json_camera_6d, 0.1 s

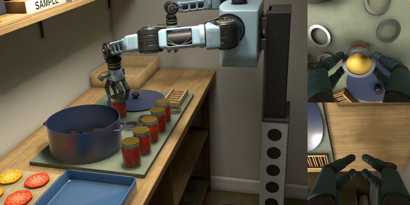R 103 -286 2249, 6 93 37, 31 -37 88, 13, tips 19 -14 131, 19 14 131, -19 14 131, -19 -14 131. L -161 -26 1886, 8 93 37, -68 -22 70, 58, tips 19 37 130, 19 -38 131, -19 -38 131, -19 38 131. Base. Camera 777, -6 -93 -37
{"right": {"position": [0.103, -0.286, 2.249], "rotation": [-0.950, -0.057, 0.307, 0.306, -0.368, 0.878], "gripper": 0.013, "thumb": [0.019, -0.014, 0.131], "index": [0.019, 0.014, 0.131], "middle": [-0.019, 0.014, 0.131], "ring": [-0.019, -0.014, 0.131]}, "left": {"position": [-0.161, -0.026, 1.886], "rotation": [-0.724, 0.310, -0.616, -0.685, -0.219, 0.695], "gripper": 0.058, "thumb": [0.019, 0.037, 0.130], "index": [0.019, -0.038, 0.131], "middle": [-0.019, -0.038, 0.131], "ring": [-0.019, 0.038, 0.131]}, "base": [0.000, 0.000, 0.000]}

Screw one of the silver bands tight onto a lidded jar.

{"right": {"position": [0.103, -0.286, 2.249], "rotation": [-0.950, -0.057, 0.307, 0.306, -0.369, 0.878], "gripper": 0.012, "thumb": [0.019, -0.014, 0.131], "index": [0.019, 0.014, 0.131], "middle": [-0.019, 0.013, 0.131], "ring": [-0.019, -0.014, 0.131]}, "left": {"position": [-0.161, -0.031, 1.884], "rotation": [-0.500, 0.362, -0.787, -0.863, -0.124, 0.491], "gripper": 0.063, "thumb": [0.019, 0.038, 0.130], "index": [0.019, -0.041, 0.131], "middle": [-0.019, -0.041, 0.131], "ring": [-0.019, 0.040, 0.131]}, "base": [0.000, 0.000, 0.000]}
